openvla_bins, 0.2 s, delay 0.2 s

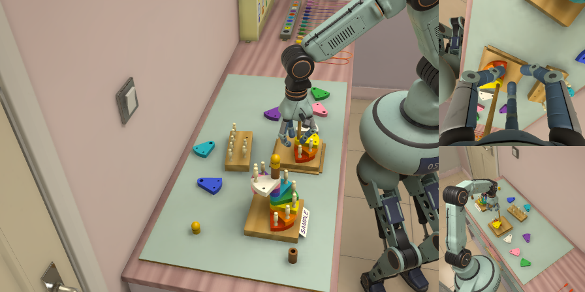R 221 -22 1344, 7 78 62, -94 -15 30, 30, tips 0 -22 146, 22 13 146, -19 11 146. Base. Camera 978, -7 -78 -62

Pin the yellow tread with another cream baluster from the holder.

94 120 153 128 128 128 42 128 125 129 129 128 129 125 130 129 128 128 128
